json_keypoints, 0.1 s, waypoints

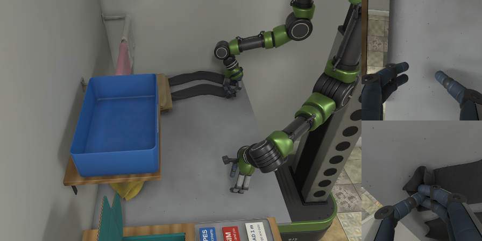R 314 -244 23, 2 -1 -100, 88 -48 3, 0, tips 0 -2 141, 12 3 143, -12 3 144. L 413 372 111, 26 0 -97, 0 -100 0, 45, tips 0 32 146, 12 -30 147, -12 -30 147. Base. Camera 600 996 1001, -1 -73 -68, -100 4 -3
{"right": {"points": [311.7, -242.7, 142.6, 305.7, -239.5, 22.4, 323.2, -249.1, 22.9], "thumb": [0.0, -1.7, 140.8], "index": [11.5, 2.6, 143.4], "middle": [-11.5, 2.7, 143.7]}, "left": {"points": [381.5, 372.2, 226.8, 412.8, 339.3, 111.1, 412.9, 404.2, 110.9], "thumb": [0.0, 31.6, 145.9], "index": [11.5, -30.3, 146.9], "middle": [-11.5, -30.4, 146.8]}, "base": [0.0, 0.0, 0.000]}

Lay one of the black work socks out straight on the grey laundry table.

{"right": {"points": [311.8, -241.2, 159.8, 310.8, -241.2, 39.3, 328.4, -250.8, 40.9], "thumb": [0.0, 11.7, 132.9], "index": [11.5, -8.8, 137.5], "middle": [-11.5, -8.8, 137.7]}, "left": {"points": [380.8, 371.8, 226.7, 412.3, 339.6, 110.9, 413.0, 404.1, 111.2], "thumb": [0.0, 31.4, 145.8], "index": [11.5, -30.4, 146.9], "middle": [-11.5, -30.5, 146.8]}, "base": [-0.1, 0.4, 0.000]}
